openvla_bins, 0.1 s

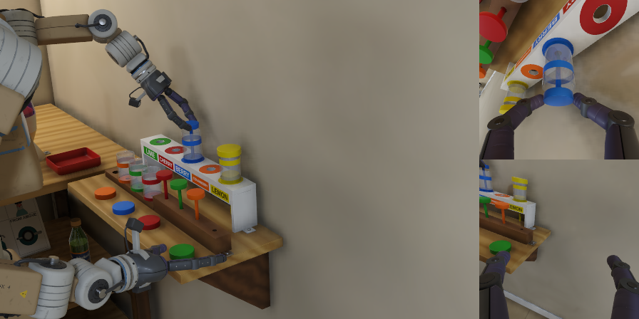R -93 173 1297, 64 -10 76, 77 4 -64, 126, tips 0 -74 146, 0 74 147. L -122 -91 1730, 66 74 16, 18 -36 92, 34, tips 0 25 146, 0 -26 146. Base. Camera 741, -4 -93 -36

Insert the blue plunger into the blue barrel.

128 128 128 128 128 128 255 128 128 128 128 128 128 128 130 129 128 128 128 40 128 128 128 128 128 128 128 128 128
